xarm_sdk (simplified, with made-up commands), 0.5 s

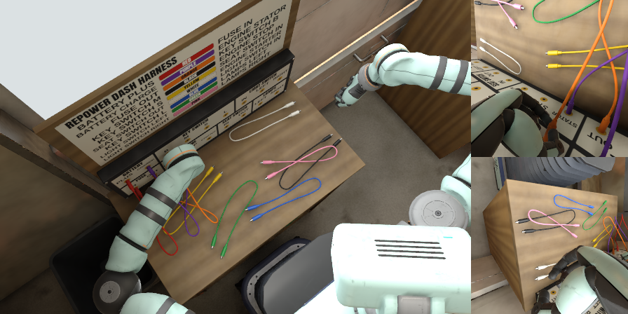R 458 -367 165, 57 -31 -76, -21 84 -50, 10, tips 14 23 90, 14 56 91, 6 36 62. L 585 123 118, 56 49 -67, 1 81 59, 1, tips 15 -29 90, 15 -48 92, 6 -37 56. Base. Camera 242 160 1075, 25 -18 -95, -60 -80 0
right.set_servo_cartesian([458.4, -367.3, 164.8, -146.8, 24.3, -150.8])
right.set_gripper_position(110)
right.move_thumb(14.5, 23.0, 90.0)
right.move_index(14.4, 55.9, 91.2)
right.move_middle(5.6, 36.2, 62.0)
left.set_servo_cartesian([585.4, 123.0, 117.6, 138.6, 26.6, 157.8])
left.set_gripper_position(5)
left.move_thumb(14.5, -29.1, 90.3)
left.move_index(15.3, -47.7, 91.8)
left.move_middle(5.6, -36.8, 55.9)
base.move(0.0, 0.0, 0.0)

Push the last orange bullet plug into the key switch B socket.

right.set_servo_cartesian([458.2, -367.1, 165.0, -146.8, 24.3, -150.8])
right.set_gripper_position(112)
right.move_thumb(14.9, 23.2, 89.9)
right.move_index(14.0, 55.9, 91.0)
right.move_middle(5.7, 36.2, 61.7)
left.set_servo_cartesian([591.2, 121.4, 122.1, 138.6, 26.6, 157.8])
left.set_gripper_position(0)
left.move_thumb(16.6, -45.1, 80.9)
left.move_index(19.2, -32.3, 80.6)
left.move_middle(5.6, -37.8, 52.4)
